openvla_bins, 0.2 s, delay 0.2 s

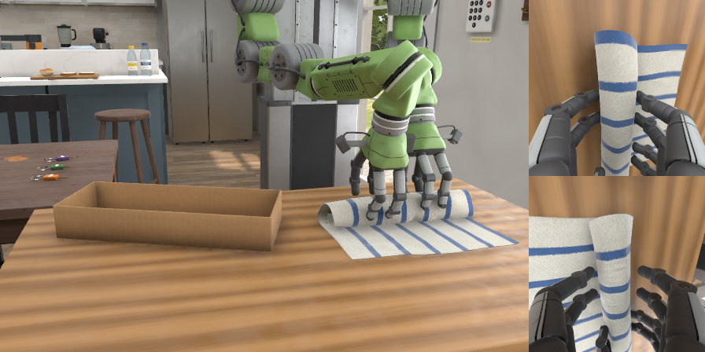R 201 45 904, -6 84 54, -20 -54 82, 59, tips 19 -38 146, 18 37 146, -18 37 147, -18 -38 146. L 309 49 939, 6 100 -1, 21 -3 -98, 44, tips 18 31 147, 18 -29 147, -18 -29 147, -18 31 146. Base. Camera 340, 0 -96 -28

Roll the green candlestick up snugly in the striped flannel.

128 127 129 98 130 122 118 128 129 128 128 128 128 128 128 128 128 128 128 129 129 125 157 127 133 57 128 128 128 128 128 128 128 128 128 128 128 128 128 128 128
